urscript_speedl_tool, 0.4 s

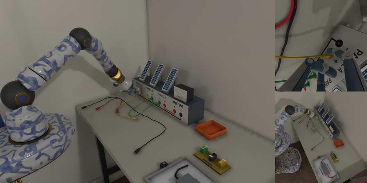R -50 534 1205, 52 79 32, 69 -61 39, 34, tips 0 28 103, 22 13 146, -19 10 146. Base. Camera 579, -3 40 92, 100 7 0

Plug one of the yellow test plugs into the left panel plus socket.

speedl(in_tool([0.001, -0.001, -0.001, -0.02, 0.02, -0.02]), a=5)
rq_move(202)
set_thumb([0.000, 0.000, 0.000])
set_index([-0.013, -0.005, 0.001])
set_middle([0.009, -0.002, 0.003])
set_base([0.000, 0.000, 0.000])
